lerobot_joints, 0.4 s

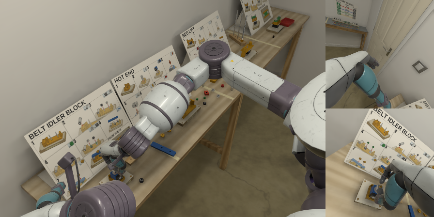R joints 123 29 -107 106 53 -82 105, 757 -35 88, -1 -1 -100, 93 -36 0, 7, tips 24 39 134, 27 78 136, 9 55 92. L joints 77 50 -11 129 41 -110 116, 698 345 424, 66 -44 -61, -42 -89 19, 119, tips 21 14 152, 30 -130 154, 6 -130 154. Torso joints 424. Base. Camera 294 543 1017, 31 -69 -65, -91 -41 0
{"right_j1.pos": 123.1, "right_j2.pos": 29.5, "right_j3.pos": -107.3, "right_j4.pos": 106.4, "right_j5.pos": 53.0, "right_j6.pos": -82.5, "right_j7.pos": 104.8, "right_grip.pos": 6, "right_thumb_x.pos": 24.0, "right_thumb_y.pos": 39.2, "right_thumb_z.pos": 133.5, "right_index_x.pos": 26.6, "right_index_y.pos": 77.7, "right_index_z.pos": 135.7, "right_middle_x.pos": 8.9, "right_middle_y.pos": 54.7, "right_middle_z.pos": 91.9, "left_j1.pos": 77.1, "left_j2.pos": 50.4, "left_j3.pos": -10.9, "left_j4.pos": 128.7, "left_j5.pos": 41.1, "left_j6.pos": -110.0, "left_j7.pos": 116.1, "left_grip.pos": 100, "left_thumb_x.pos": 21.4, "left_thumb_y.pos": 13.5, "left_thumb_z.pos": 151.9, "left_index_x.pos": 29.9, "left_index_y.pos": -129.6, "left_index_z.pos": 153.6, "left_middle_x.pos": 5.8, "left_middle_y.pos": -130.1, "left_middle_z.pos": 154.5, "t1.pos": 424.0, "forward.pos": 0.0, "left.pos": 0.0, "turn_left.pos": 0.0}

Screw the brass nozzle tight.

{"right_j1.pos": 125.8, "right_j2.pos": 37.7, "right_j3.pos": -111.5, "right_j4.pos": 107.1, "right_j5.pos": 57.3, "right_j6.pos": -49.2, "right_j7.pos": 61.6, "right_grip.pos": 6, "right_thumb_x.pos": 23.9, "right_thumb_y.pos": 39.4, "right_thumb_z.pos": 133.5, "right_index_x.pos": 27.1, "right_index_y.pos": 77.1, "right_index_z.pos": 135.6, "right_middle_x.pos": 8.9, "right_middle_y.pos": 54.8, "right_middle_z.pos": 92.1, "left_j1.pos": 76.6, "left_j2.pos": 50.5, "left_j3.pos": -10.8, "left_j4.pos": 128.7, "left_j5.pos": 41.0, "left_j6.pos": -109.7, "left_j7.pos": 116.1, "left_grip.pos": 100, "left_thumb_x.pos": 21.3, "left_thumb_y.pos": 13.5, "left_thumb_z.pos": 151.9, "left_index_x.pos": 29.9, "left_index_y.pos": -129.6, "left_index_z.pos": 153.6, "left_middle_x.pos": 5.8, "left_middle_y.pos": -130.1, "left_middle_z.pos": 154.5, "t1.pos": 425.6, "forward.pos": 0.0, "left.pos": -0.2, "turn_left.pos": 0.0}
